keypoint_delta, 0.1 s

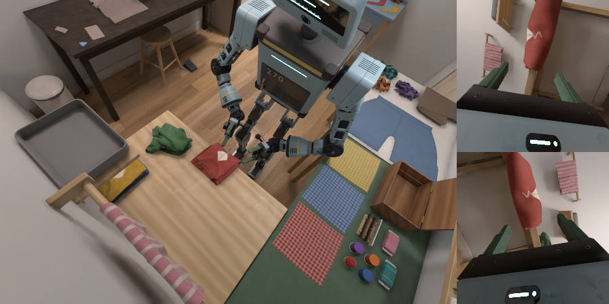R 119 967 601, -36 -18 -91, 10 -98 15, 95. L 237 971 500, -84 -17 -51, -12 98 -13, 95. Base. Camera 1709, 12 87 47, 99 -14 0

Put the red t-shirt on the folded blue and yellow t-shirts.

R493498482499498499501498500 L483498492501499497501500499 B500500500
